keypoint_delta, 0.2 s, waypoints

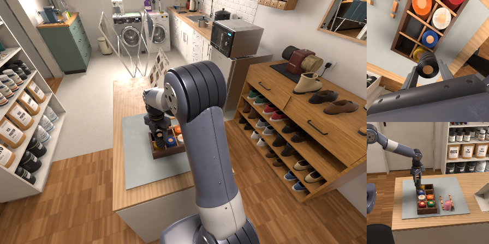R -113 576 492, 0 100 -1, 90 0 -43, 51. Base. Camera 749, 0 70 71, 100 0 0

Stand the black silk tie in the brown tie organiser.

R512498548506500500494500503 B500500500
